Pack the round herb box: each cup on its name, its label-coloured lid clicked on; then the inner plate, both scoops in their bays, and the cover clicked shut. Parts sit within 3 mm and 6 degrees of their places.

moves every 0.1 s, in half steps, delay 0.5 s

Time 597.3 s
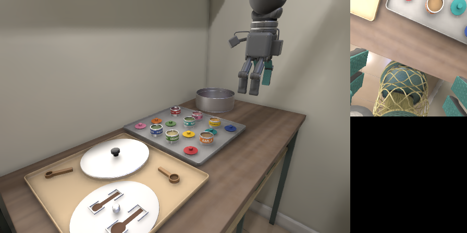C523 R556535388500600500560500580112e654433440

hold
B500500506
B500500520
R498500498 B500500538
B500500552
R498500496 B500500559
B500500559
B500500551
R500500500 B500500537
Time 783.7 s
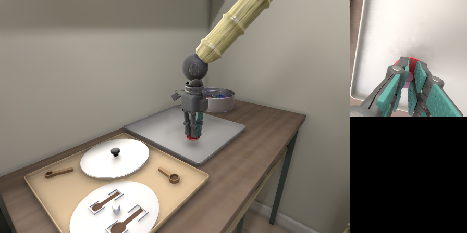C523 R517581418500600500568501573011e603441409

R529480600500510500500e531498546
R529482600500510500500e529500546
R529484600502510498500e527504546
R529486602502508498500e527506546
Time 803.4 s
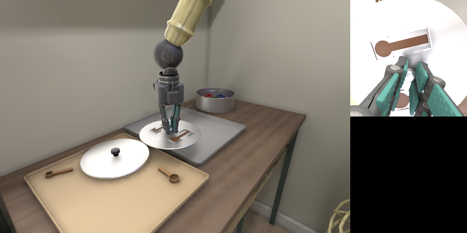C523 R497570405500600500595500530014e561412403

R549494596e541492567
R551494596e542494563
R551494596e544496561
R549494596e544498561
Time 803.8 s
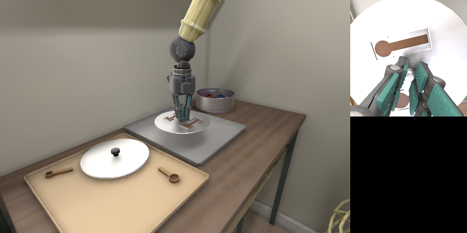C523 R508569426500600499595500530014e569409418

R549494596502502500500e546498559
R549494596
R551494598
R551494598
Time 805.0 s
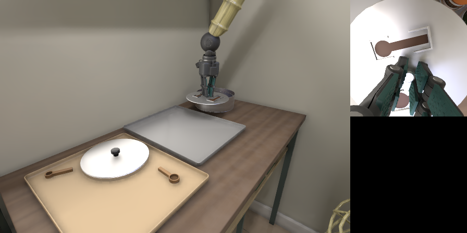C523 R543567489500600499596500529014e601408460

R505502510
hold
hold
hold
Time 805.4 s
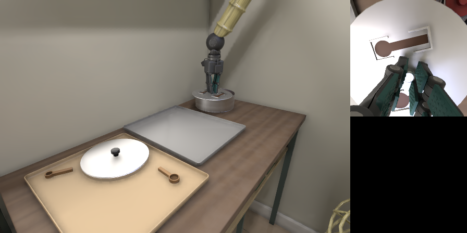C523 R551568504500600500596500529014e610412469

hold
hold
R498496496
hold
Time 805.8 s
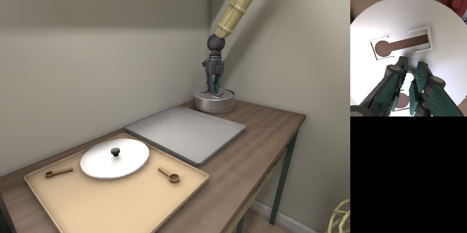C523 R552569507500600500596500529014e611413471

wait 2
R504496506
R507494517
R512492531
R517490543
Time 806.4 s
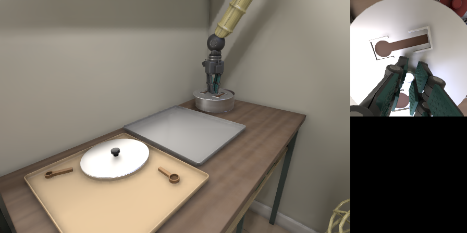C523 R552569506500600500596500529014e610412471

R520490552e532512526
R518492553
R515500543
R512506533
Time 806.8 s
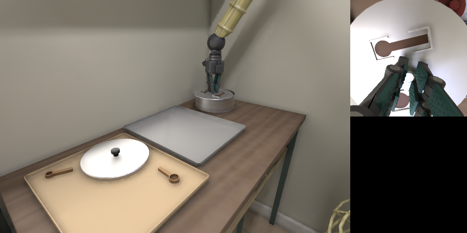C523 R552569508500600500596500529014e611413471

R507510517
R504508506
R502504500
hold
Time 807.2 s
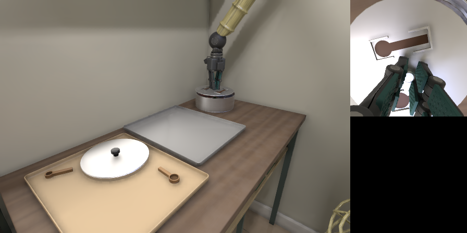C523 R556567519500600500596500529014e618415477

hold
hold
R500500498
R500504498
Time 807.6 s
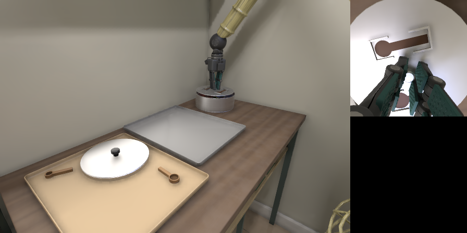C523 R558570524500600500596500529014e619418479

R500506498
R500506498
R500506498
R500508498
R500508498
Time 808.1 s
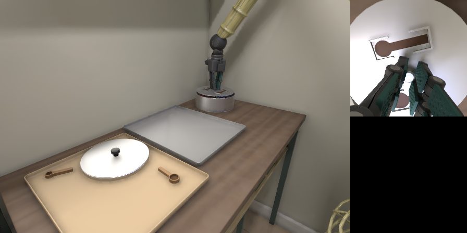C523 R558570524500600500596500529014e618418479

R502508498
R500508498
R500510498
R500508500
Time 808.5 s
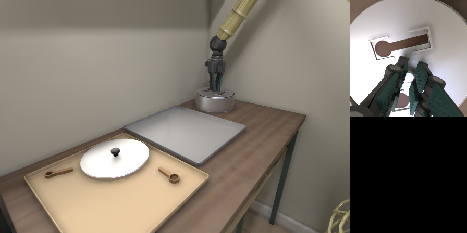C523 R558572524500600500596500529014e617419480

R500508500
R500508498
R498508498
R500506498
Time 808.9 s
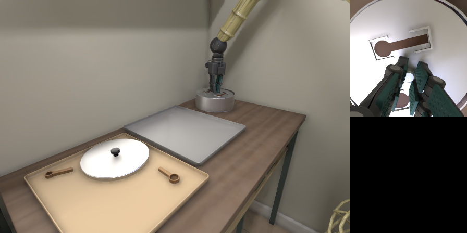C523 R558574523500600500596500529014e617420481

R500498498500500500500
hold
hold
hold
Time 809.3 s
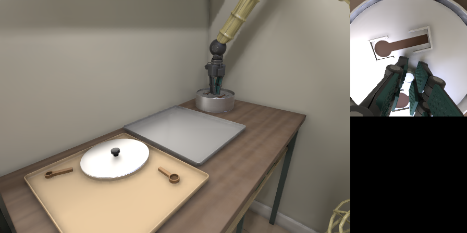C523 R558576523500600500596500529014e615421481

hold
hold
R500498498500500502510
hold
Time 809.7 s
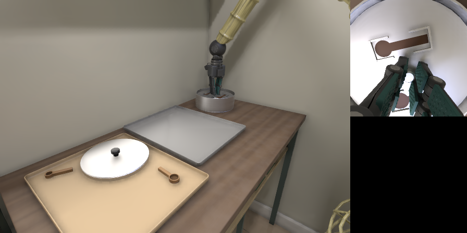C523 R558577523501600500596499530014e615421481

hold
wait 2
R498490498
R496480494
R490470473
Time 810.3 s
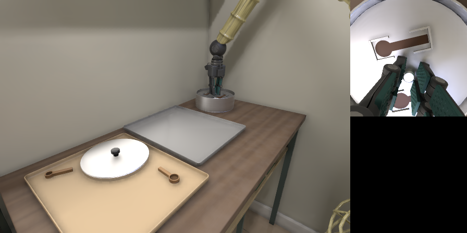C523 R558577523500600500596500529024e615421481

R478464446
R465468421500498500500
R459482401500494500500e463472453
R457496393500490500500e457480455
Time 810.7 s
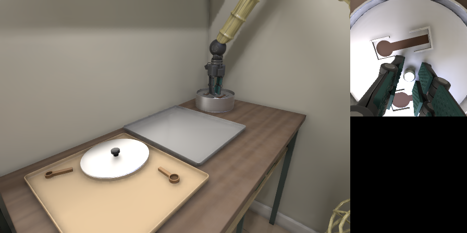C523 R558576523500600500596500529024e615421481

R455502395500490500500e451486454
R457508399500490500500e449490454
R455510399498490500500
R455510397498490500500
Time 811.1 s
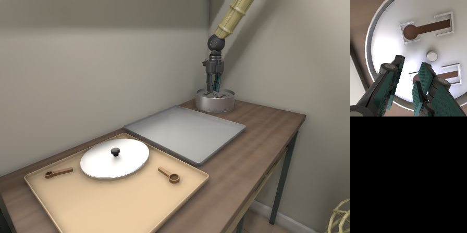C523 R552570511500600500595500530024e612415474

R455508397500490500500
R457510395498490500500
R455510395498490500500
R457510397498490502500e453502449
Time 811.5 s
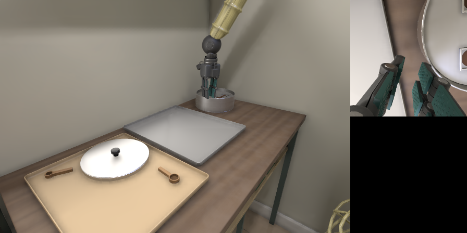C523 R542571488500600501593500538024e601410463

R457510397500490502500e455504449
R457510399500490500500e456506447
R455510397498490500500e454508443
R455510399498490500500e456508441
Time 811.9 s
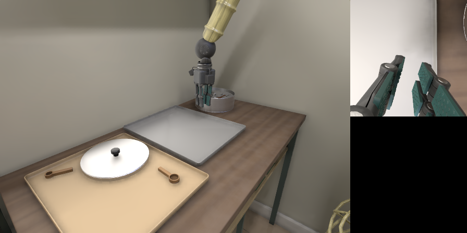C523 R532573466501600500590499544024e588409450

R455510397498490502500e458510439
R455510397498492502500e460512439
R455510397498490500500e460514439
R455510397500490500500e462516439
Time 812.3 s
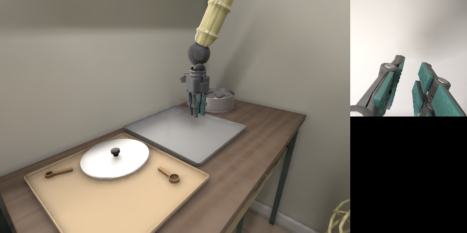C523 R522575444501600501586499551024e577410437

R457512399500490502500e464518439
R457512399498490502500e466520437
R457512399498490500500e468522438
R457514399498490500500e468524440
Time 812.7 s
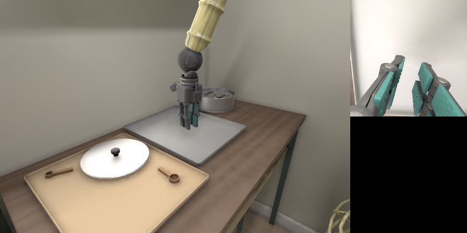C523 R512577421500600500582500557024e567412423

R459516403500492502500e470526442
R462516415500492502500e473526450
R471516430498494500500e479526458
R479514452498496500500e484520473
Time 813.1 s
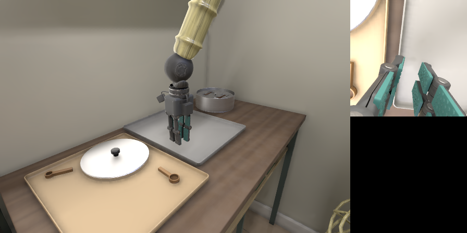C523 R502580399500600500578500563024e559416408

R488512471
R495508486500498502500
hold
hold
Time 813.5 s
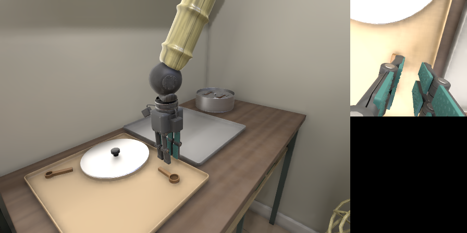C523 R493584380500600501573499568024e552422395

hold
hold
hold
R500500500
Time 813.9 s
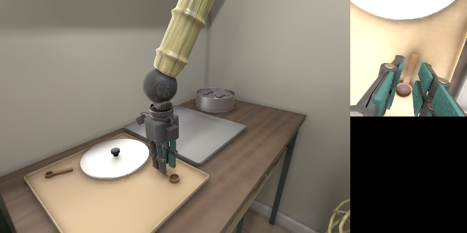C523 R491586374500600500572500569024e549425390

R500500502
hold
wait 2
R500506500
R500512502
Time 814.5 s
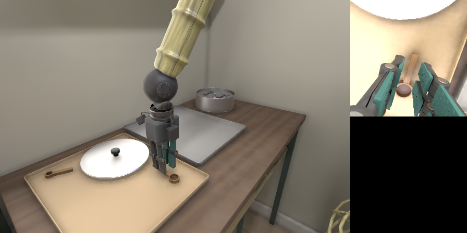C523 R491586374500600500572500569024e549425390

R500518504
R500522502
R500518500
R500512500
hold
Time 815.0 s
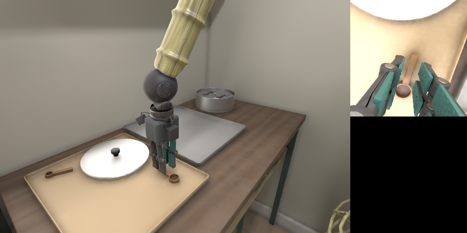C523 R491586374500600500572500569024e549425390

hold
R500500500500500500476
hold
hold
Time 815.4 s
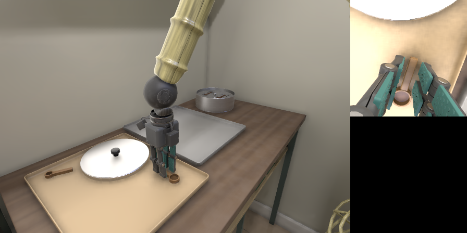C523 R490591375500600500572500569024e547428389

hold
hold
hold
R504490502
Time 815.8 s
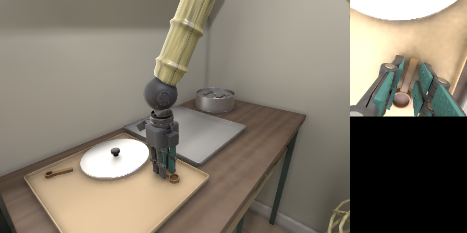C523 R490591375500600500572500569020e547429389

R507480511
R514470531
R524466554
R535466575500502500500
R540468589500506500500
R544474591500516498500e535470567
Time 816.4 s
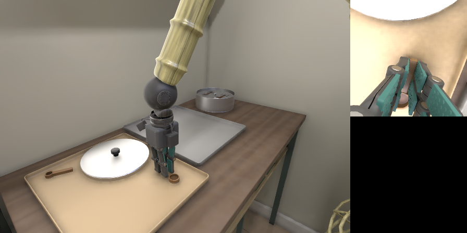C523 R491591375500600500572500569011e547428390

R546480593500526498500e534474559
R545484595500530498500e533474548
R546484593502530500500e533476544
R548484594502532500500e535478545
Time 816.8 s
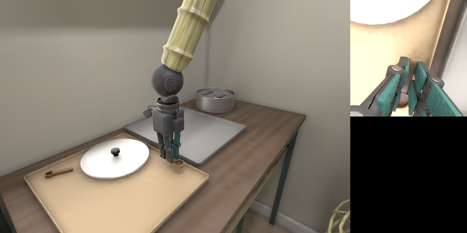C523 R496584386499600500573500569011e553421397

R548486594502532498500
R547488596500530498500
R548488594500530500500
R548488594502532500500
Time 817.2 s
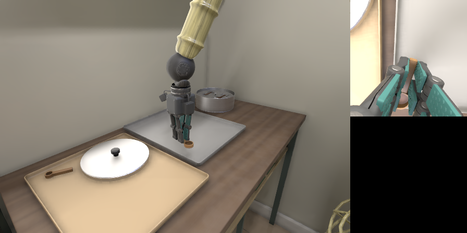C523 R506579406500600499583501556011e561415411

R548488594502532498500
R548490594502530498500
R548490594502530500500e537492549
R547490596502532500500
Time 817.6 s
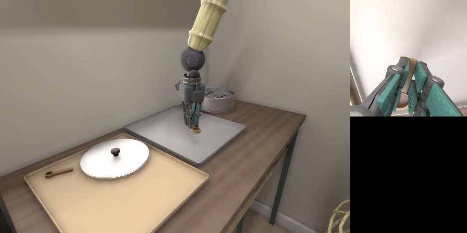C523 R517576427500600499594500535011e569410422

R550488594500532498500
R548488592500532498500
R548490594502532500500
R548490594502530500500
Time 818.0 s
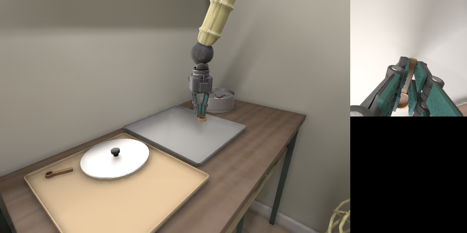C523 R527574447500600500599500512011e577408432

R550490594502530498500
R550490594502532498500e535502539
R548492594502532500500e537506541
R548492594500532500500e531508538
